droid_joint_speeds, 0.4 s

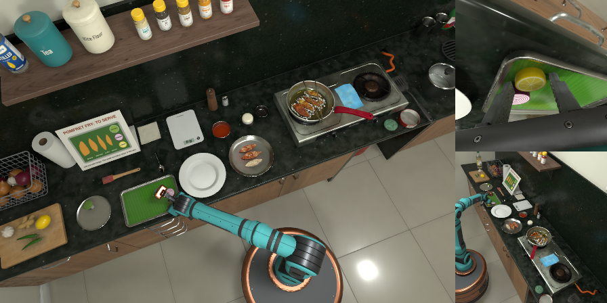R joints -51 0 112 -5 36 9, 506 528 23, 37 38 -85, -71 70 0, 52. Base. Camera 76 264 1498, 39 -5 -92, -25 -97 -6

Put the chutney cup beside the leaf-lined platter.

[-0.03, -0.03, -0.25, -0.02, 0.29, 0.02, 0.38, 0.000, 0.000, 0.000]
